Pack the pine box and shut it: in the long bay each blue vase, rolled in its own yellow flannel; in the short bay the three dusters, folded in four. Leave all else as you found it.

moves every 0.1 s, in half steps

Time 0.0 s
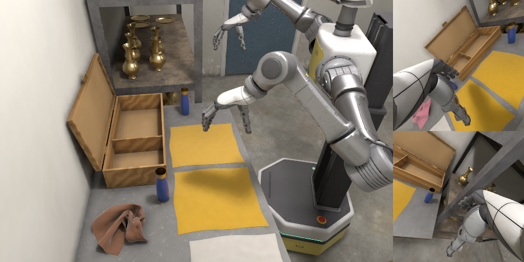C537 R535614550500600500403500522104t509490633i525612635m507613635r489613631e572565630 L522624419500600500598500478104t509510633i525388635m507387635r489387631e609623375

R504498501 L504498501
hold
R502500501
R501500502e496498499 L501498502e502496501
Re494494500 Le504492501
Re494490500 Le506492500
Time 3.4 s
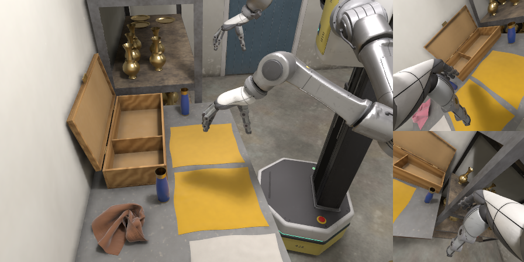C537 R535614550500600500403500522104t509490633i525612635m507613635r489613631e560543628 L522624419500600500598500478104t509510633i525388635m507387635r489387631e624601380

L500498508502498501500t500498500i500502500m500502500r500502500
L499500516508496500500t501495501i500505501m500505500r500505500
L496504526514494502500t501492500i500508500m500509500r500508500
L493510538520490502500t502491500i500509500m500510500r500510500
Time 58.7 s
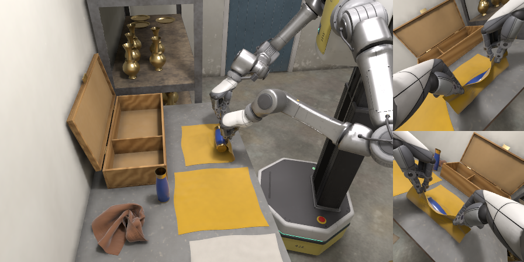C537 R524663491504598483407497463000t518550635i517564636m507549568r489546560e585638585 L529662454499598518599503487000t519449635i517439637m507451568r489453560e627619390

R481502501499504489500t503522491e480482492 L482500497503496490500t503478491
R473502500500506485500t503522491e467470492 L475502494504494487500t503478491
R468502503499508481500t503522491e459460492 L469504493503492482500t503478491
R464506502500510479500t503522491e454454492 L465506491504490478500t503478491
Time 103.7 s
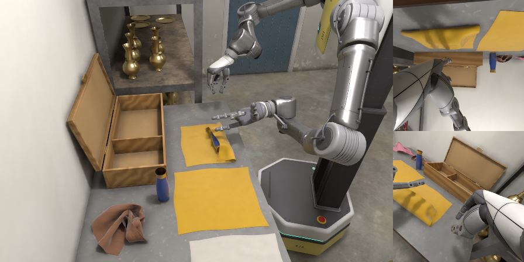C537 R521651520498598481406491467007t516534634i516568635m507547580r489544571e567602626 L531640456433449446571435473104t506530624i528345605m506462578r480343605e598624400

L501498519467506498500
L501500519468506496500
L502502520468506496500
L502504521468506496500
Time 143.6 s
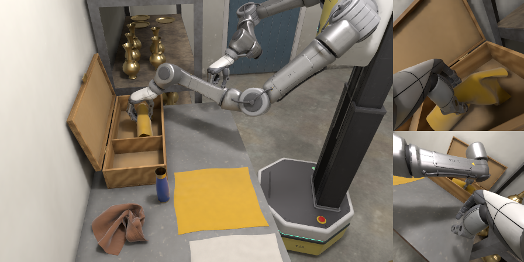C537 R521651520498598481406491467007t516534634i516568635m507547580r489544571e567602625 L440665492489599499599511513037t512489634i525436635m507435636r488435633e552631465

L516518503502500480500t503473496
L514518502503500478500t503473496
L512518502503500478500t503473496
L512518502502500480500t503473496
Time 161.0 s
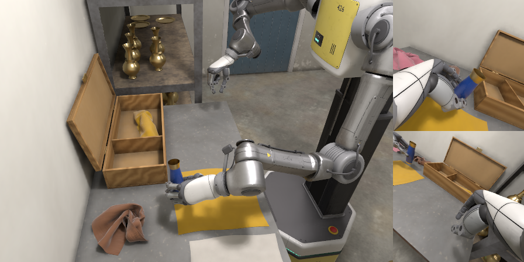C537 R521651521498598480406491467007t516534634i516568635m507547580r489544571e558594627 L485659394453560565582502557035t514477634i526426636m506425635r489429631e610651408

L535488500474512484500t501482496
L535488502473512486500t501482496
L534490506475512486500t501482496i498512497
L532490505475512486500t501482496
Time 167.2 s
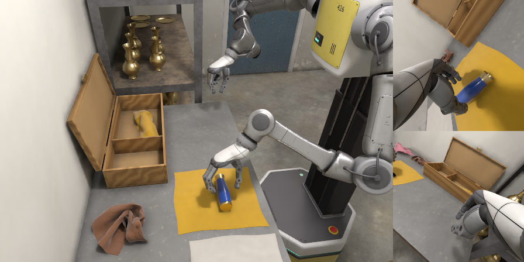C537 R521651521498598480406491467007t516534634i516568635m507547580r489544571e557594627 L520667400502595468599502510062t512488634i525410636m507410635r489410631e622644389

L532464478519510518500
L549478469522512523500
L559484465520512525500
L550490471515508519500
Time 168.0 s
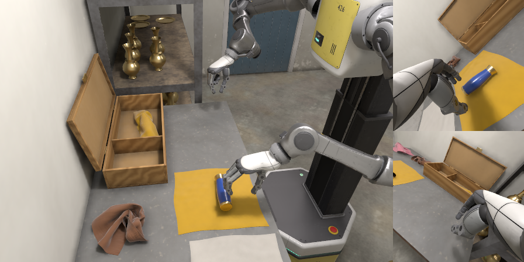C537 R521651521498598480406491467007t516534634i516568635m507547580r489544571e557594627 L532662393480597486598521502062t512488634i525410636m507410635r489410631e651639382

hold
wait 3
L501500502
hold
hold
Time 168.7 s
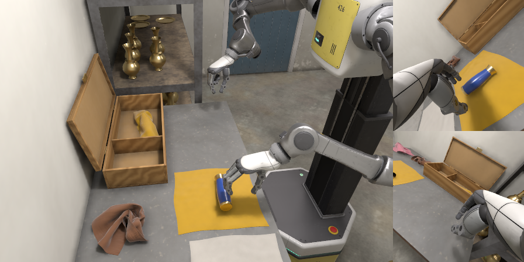C537 R521651520498598480406491467007t516534634i516568635m507547580r489544571e557594627 L533662393480597486598521502062t512488634i525410636m507410635r489410631e651639383

hold
Lt500501500i499499500m500501500
Lt499505501i497493501m499511497r499507499
Lt498513501i495486501m499534477r499528488
Lt497517500i494481499m500540457r500545462
Lt498517498i494486498m501529452r501538447
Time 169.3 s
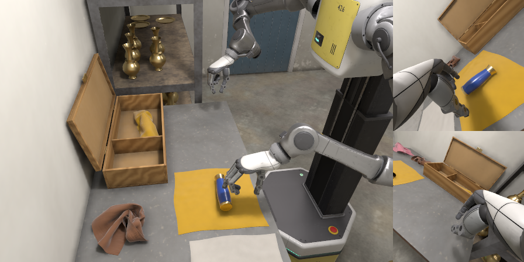C537 R521651520498598480406491467007t516534634i516568635m507547580r489544571e557594627 L532662393480597486598521502065t510500635i521396637m505443613r488439618e651639383

Li498492498m501511472r502519457
Li498497499m501503489
Lm500500495r500501493
Lr500499496
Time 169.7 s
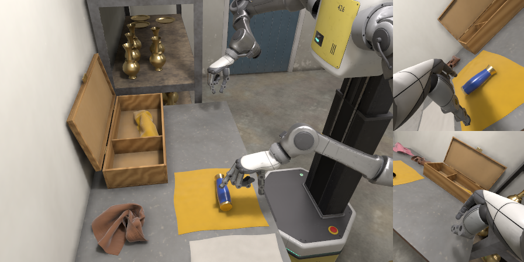C537 R521651520498598480406491467007t516534634i516568635m507547580r489544571e557594627 L533662393480597486598521502073t509510633i517388634m507454583r489458575e651639383

R504498495t500496500i500504500 L504498499499500502500t501494501i499504501
R507498485499500502500t499493500i500507500 L507498498501502502500t501491501i499507501
R512498466498498506500t499490500i500510500 L512498495503502505500t502488501i500510501
R520500441500498508500t498489500i499511500 L519498493502502507500t502489500i500510500
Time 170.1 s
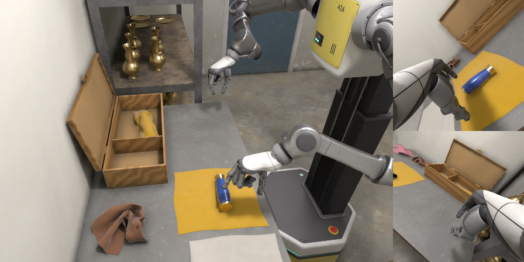C537 R522651517496598480406489467017t515527634i517574635m507547580r489544571e556597624 L534662393478597487597522502061t510501634i516395636m507453581r489457572e653639383

R526502420501498511500t498489500i499512500e464560426 L526500491503504511500t502490500i500510500
R530504409500496515500t498488500i500512500e464564412 L529502488505506512500t500499500i500503500r500500499
R532506401498496514500t498488500i500511500e469566403 L531504488505506512500t500492500i500509500m500500498r500500498
R534508402498496514500i500509500e477564397 L531504488504506514500t500498500i500502500m500500499r500500499
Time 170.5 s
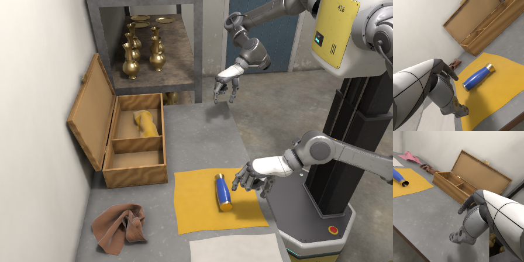C537 R528652498488597479408481465038t512513634i516589635m507547580r489544571e549611606 L539663391470595490595530499049t511494634i516404636m507453580r489457571e664637383

R533512405498496514500i500505500e483558397 L530506490506506514500t500498500
R532514407498496514500e489552398 L530506492506506514500i500499500m500500501r500500501
R530514407498496514500t500499500e495546400 L529508494504504514500
R530516409498496514500e500538402 L527510494504504514500
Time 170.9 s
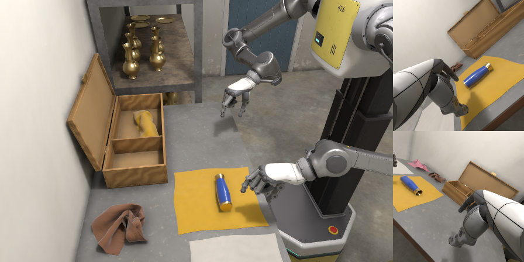C537 R534655477478595478412471463045t512509634i516593635m507547580r489544571e547623584 L544664389460592495592540496046t512492634i516406636m507453580r489457571e675634386

R529518411498496514500e504534405 L528514496505506512500
R529518413497496516500e508530406 L530522497505506512500
R531522411497496516500e516528407 L530530497504504514500
R535528410497498518500e525528403 L528536496504504514500
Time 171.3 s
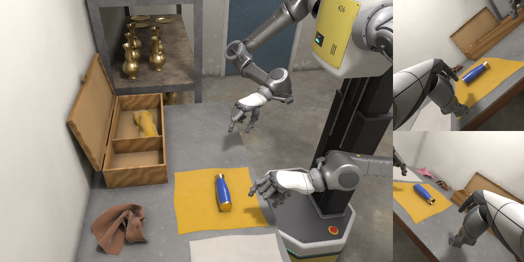C537 R539658460470592476416462461046t512508634i516593635m507547580r489544571e549629563 L549668388453588500588547495046t512492634i516406636m507453580r489457571e683631389

R536538409496500520500e532528401 L526540497504504514500
R536548409496500520500e538526401 L520542498504504514500
R531558418498500520500e543524413 L512542502505504512500
R523564432498500520500e543520425 L506540502
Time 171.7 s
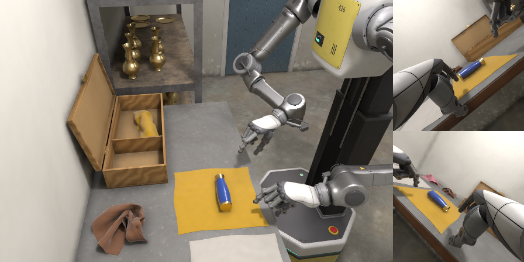C537 R546667440457587475422450462046t512508634i516593635m507547580r489544571e557635542 L553677387444583504582556494046t512492634i516407636m507453580r489457571e686631391

R511566449495500515500e547524449 L499536502
R502568467e557534478 L495532503
R496560484e554536493 L495524503
R497542495e537526501 L499516502
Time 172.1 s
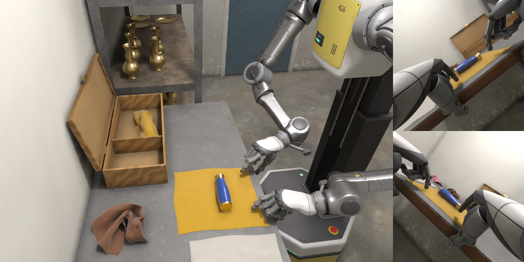C537 R547683429449582474427442463046t512508634i516593635m507547580r489544571e568641535 L553685387443582505582558494046t512492634i516407636m507453580r489457571e684633392

R499526502e520514502 L499508502
R499510502500500500500e510506501
R499502502
hold
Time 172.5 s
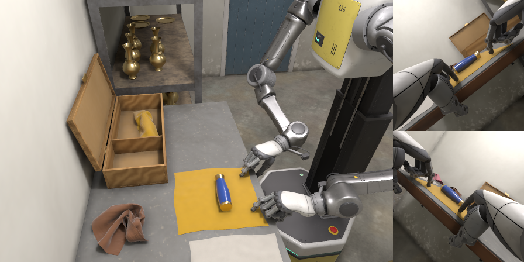C537 R547686428449582474427442463046t512508634i516593635m507547580r489544571e571643535 L553687387443582505582558494046t512492634i516406636m507453580r489457571e683633392

hold
R501500502 L502500501
R501504502 L502504501
R501506502 L501506502
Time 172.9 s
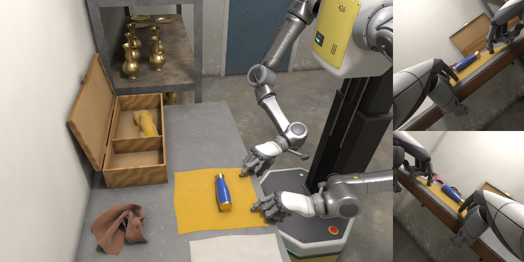C537 R547687428449582474427442463046t512508634i516594635m507547580r489544571e571644535 L553687387443582505581558494047t512492634i516405635m507453580r489457571e683633392

R501508502 L501506502
R502508501 Li500502500
L499502502i500503500
R499502502i501496501 L499500502i500504500
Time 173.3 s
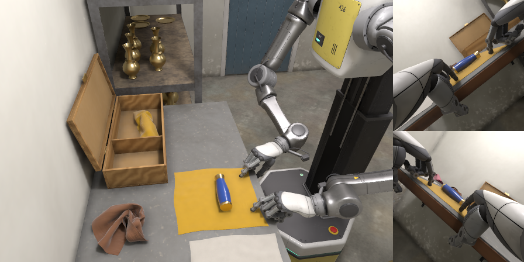C537 R547688428448581473428442463048t512508634i516597635m507547580r489544571e572644535 L553687387442581505581558494048t512492634i516404635m507453580r489457571e683634393

R501500502i501495501 L504500501i500505500
R506502502i501494501 L508502502
R511502503i501494501 L511500503
R516502503i501492501 L518500503i501506501
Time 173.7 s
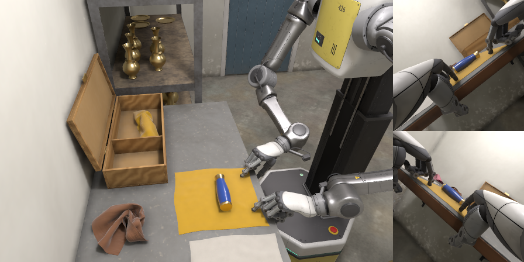C537 R549688429448581474427442463048t512508634i516598635m507547580r489544571e572644535 L554687387442582505581558494048t512492634i515404635m507453580r489457571e684633393

R520502504 L522500504i501507501
R522500504i501490501 L522502504
R522502504i501489501 L522502504i501508501
R520502504i501489500 L522502503
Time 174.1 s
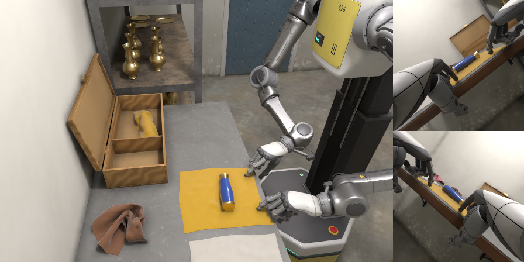C537 R553688429448581473428442463047t512508634i516597636m507547580r489544571e574645535 L558687388442581505581558494048t512492634i516404635m507453580r489457571e688632394

R520504504i501489500 L522502503i501509500
R522504504i501488500 L522502503
R522504504 L522502504i501510500
R520504504i501488500 L522502504
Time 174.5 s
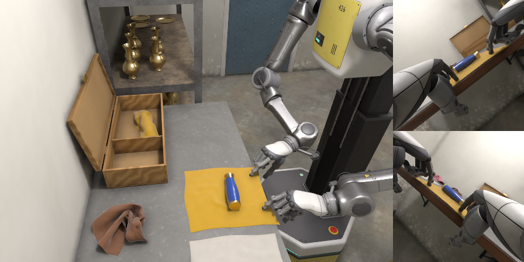C537 R557687429448581473428442463047t512508634i516596635m507547580r489544571e577647535 L562687388442581505581558494047t512492634i516405635m507453580r489457571e691630395

R517504505 L520502504
R515504505i501488500 L516504503i501509500
R510504503i501488500 L512504502
R505504504 L508502502
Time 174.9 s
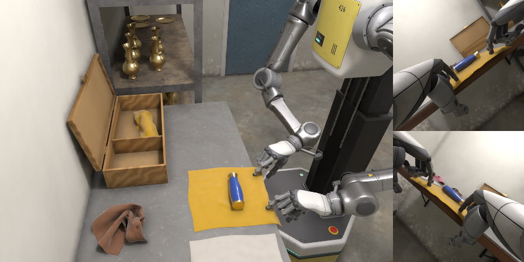C537 R559687430448581473428442463046t512508634i516594635m507547580r489544571e578647535 L565687388442581505581558494046t512492634i517406635m507453580r489457571e693628395

Ri501488500
R501504502
hold
Ri501488500 Li500508501
hold
R497500503 L500500500
R493496502e505504506 L494496500i500508500
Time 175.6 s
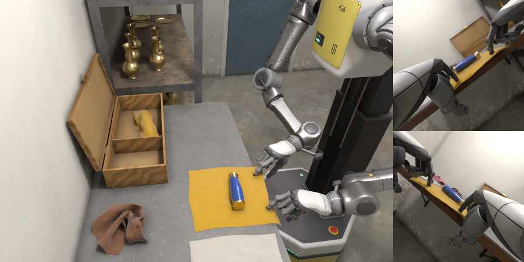C537 R559687430448581473428442463045t512508634i517593635m507547580r489544571e578647536 L565687389442581505581558494046t512492634i517407636m507453580r489457571e693628395

R485492500e512508510 L485492500
R478488497e505504506 L479490502i500505500
R473490494i499496501 L471492506i500502500
R472496487i499501501 L468496509i500499500
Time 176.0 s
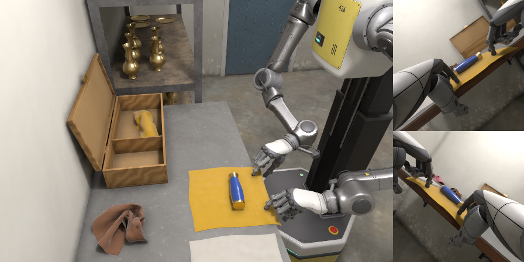C537 R555685429449582474427443463040t512508634i517583635m507547580r489544571e579648536 L561685389443582505582557494042t512492634i517414636m507453580r489457571e690630394

R475498480i499508500 L467498511i500494500
R475498473i500509500 L469500514i500493500
R480500477i500508500 L475498513
R488500484i500504500 L484498510
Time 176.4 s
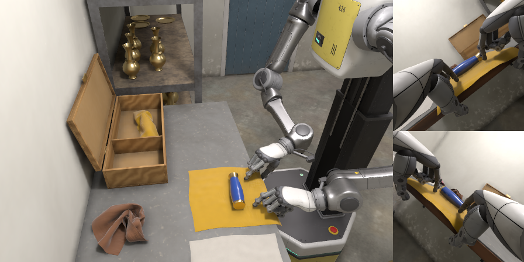C537 R549685423449582474427443463045t512508634i516592636m507547580r489544571e578646532 L554686391443582505582557494046t512492634i517407636m507453580r489457571e685634395

R496498493 L492498506
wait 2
R501498502
hold
Lt500501500
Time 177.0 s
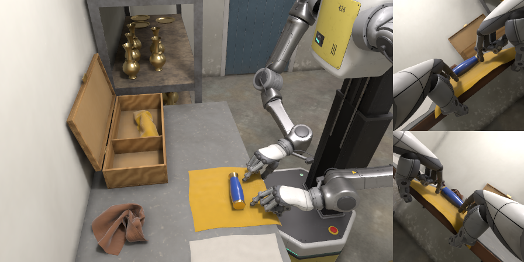C537 R549685422449582474427443463046t512508634i516593636m507547580r489544571e578646531 L552686391443582505582557494046t512492634i517407636m507453580r489457571e684635396

R503496503t500502500i500497500 L504496501t501498500i500503500
R505494504 L506494500
R506494506i500497500 L506492500i500504500
R506494506t500502500i500497500 L506492502t501498500i500504500
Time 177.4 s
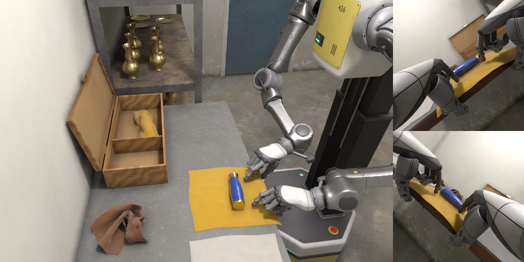C537 R549685423449582474427443463043t512510634i516590636m507547580r489544571e578646531 L553685391443582505582557494043t512490634i517410636m507453580r489457571e685635395

R505494506i500496500 L506494502i500504500
R505494506t500502500i500496500 L506494500t501498500i500504500
R505494506i500496500 L506494500t500498500i499505500
R505494504t500502500i500495500 L506492502i499505500
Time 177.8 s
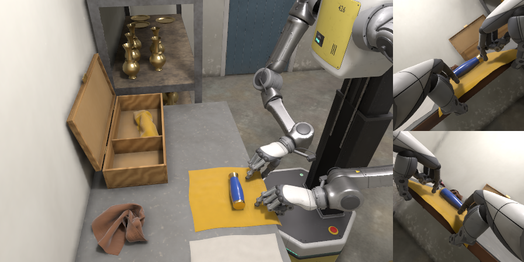C537 R550684423449582474427443463039t512512634i516586636m507547580r489544571e578646532 L554684391443582505582557494038t512488634i516416636m507453580r489457571e686634395

R505496504i500495500 L506492502t500498500i500505500
R505494506i500494500 L506494500t500498500i500507500
R505494506t501502500i500494500 L506496500t500497500i500507500
R505494506i500494500 L506494502i500507500
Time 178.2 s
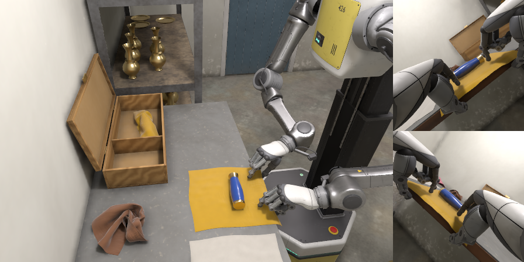C537 R551683424449582474427443463033t512514634i516579636m507547580r489544571e578647533 L555683390443582505582557494032t513486634i516423636m507453580r489457571e687633395

R507494504t501503500i500494500 L506494502t500497500i500507500
R507494504t501504500i500493500 L506494500t501496500i500507500
R505494506t501504500i500493500 L506492500t501495500i500507500
R505494506t501505500i500493500 L506492500t501495500i501507500
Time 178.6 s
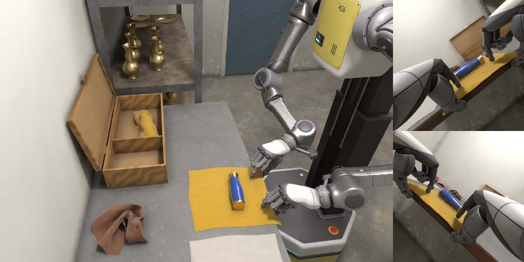C537 R552682425449582474427443463025t513518634i517571636m507547580r489544571e578647533 L556682390443582505582557494023t513481634i516431636m507453580r489457571e688632395

R505494506t501505500i500493500 L506494502t501495500i501507500
R507494504t501505500i500493500e494496498 L506494500t501494500i501507500
R507498504t501505500i501493500 L506496500t501494500i501507500
R505500504t501505500i501493500 L506500500t501494500i501507499
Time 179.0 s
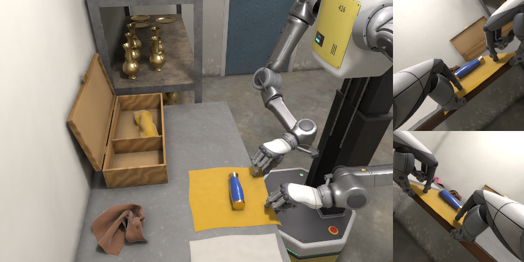C537 R553682425449582474427443463015t514524634i517563636m507547580r489544571e577647534 L557681390443582505582557494012t514475634i518439636m507453580r489457571e689631394

R505502506t501505500i501493499 L506502500t501494500i501507499
R505502506t501506500i501493499 L506502500t501494500i500506499
R506502506t501506500i501494499 L508502500t501494500i500506499
Rt501506500i501494499 L508504500t501494500i500505499
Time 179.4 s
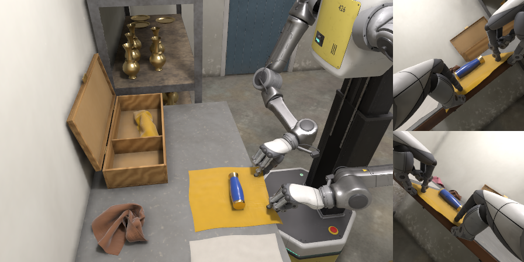C537 R554682426449582474427442463007t515530634i518560637m507547580r489544571e578647534 L559682390442582505581558494005t515468634i517442636m507453580r489457571e690630394

R505504504t501506500i500497499 L506506500t501494500i500503499
R505506504t501505500 L504506499t501494500
Rt501505500 L504506499t501494500
Rt501505500 Lt501494500
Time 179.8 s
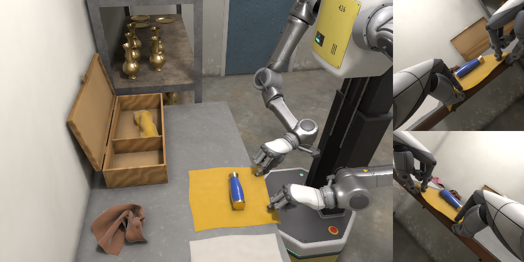C537 R554682427449582473427442463001t516536634i517559637m507547580r489544571e578647534 L559682390442581505581558494000t516463635i517441637m507453580r489457571e690630394

Rt501505500 Lt501494500
Rt501505500 Lt501495500
Rt501504500 Lt501495500
Rt501504500 Lt501495500
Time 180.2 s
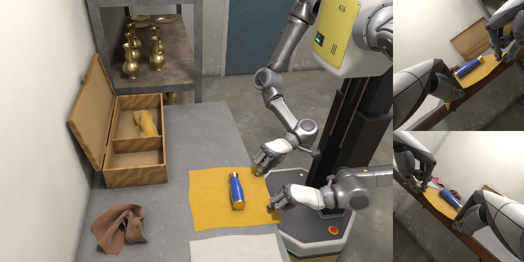C537 R554682426448581473427442463000t517542634i517559637m507547580r489544571e578647534 L559682389442581505581558494000t517457635i517441637m507453580r489457571e690630394

Rt501504500 Lt501494500
Rt501504500 Lt501493499i501508498
Rt501505500 Lt502487495i503517494m500500498r500500498
Rt501506500 Lt502479491i504525490m500500496r500500497
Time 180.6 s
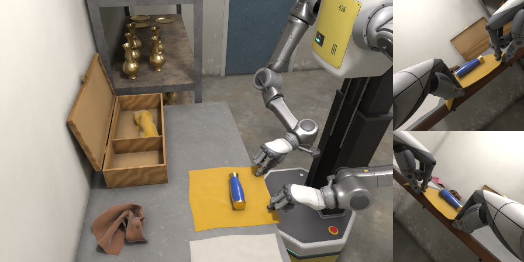C537 R555682426448581473427442463000t517544635i517560637m507547580r489544571e578647534 L559682389442582505581558494000t517455635i517439637m507453579r489457570e690630394

Ri501496499 Lt503476490i506529488r500500497
R499502502t501510496i502487496m500500499r500500499 L501502502t503476490i505529488m500500497r500500497
R499500502t501510496i502486496m500500497r500500497 L501500502t503477490m500500497r500500497
R499498502t501510496 L499498502t502482493i504522491m500500497r500500497
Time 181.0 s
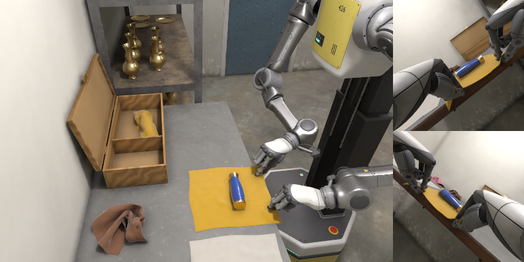C537 R554682426449582474427442463000t517544635i517558636m507547578r489544570e578647534 L559682389443582505581558494000t518455635i517441637m507453575r489457566e690630394

R501498502t501511496i502486495m500500497r500500497 Lt501488496i503516495m500500497r500500497
Rt502513496i503485495m500500497r500501497 Lt501486495i503518494m500500497r500499498
Rt502514495i503484494m500500497 L501498502t502485495i503519493m500499498
Rt501514495i503482494m500500497r500501498 Lt502484494i503520493r500498499
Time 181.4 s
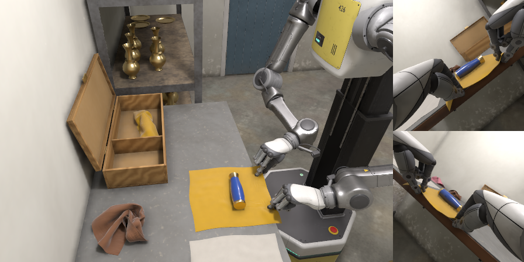C537 R554682427449582474427442463000t518545635i518559637m507547575r489545566e578647535 L559682389443582505582558494000t517455635i517441637m507453572r489456564e690630394

Rt502515495i503481493r500500498 Lt502482493i504521492
Rt502516494i503480492m500501498r500500498 Lt502481493i504522492m500500499
Rt502518494i503479492m500501498r500500498 Lt502480492i504523491r500500499
Rt502519493i503477491m500501498r500501498 Lt502479492i504524490
Rt502520492i503476490m500500498 Lt503478491i505525490m500500499r500499499
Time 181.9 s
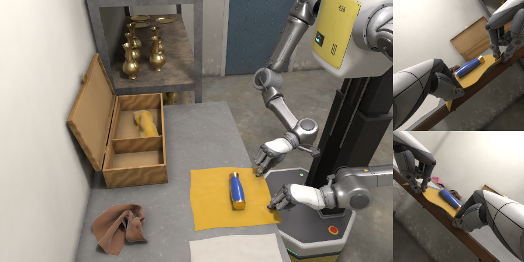C537 R554682427449582474427442463000t518546635i523558637m507548572r489545564e578647535 L559682389443582505582557494000t517455635i518441637m507452570r489455563e690630394

Rt502520492i499476490m500500498r500501498 Lt503477491i504526489m500500498r499499499
Rt502521491i501476489 Lt503476490i504527488m500499498r499499498
Rt502523491i502475489m500501498 Lt503475490
Rt503524490i503475488r500500499 Lt503476490
Rt503524490m500501498 Lt503476490m500500499
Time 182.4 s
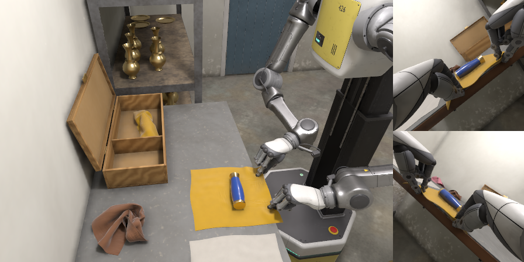C537 R555682427449582474427442463000t518545635i519557636m507549569r489546561e578647535 L559682389443582505582557494000t518455635i518441636m507451568r488454560e690630394

R499498502t503524490r500501499 Lt503476490
R499494502501500498500t503524490 L499494502499500498500t503476490
R498488501501500496500t503524490 L499486502499500496500t503476490
R494474500503502490500t503524490 L495474503500500492500t503476490
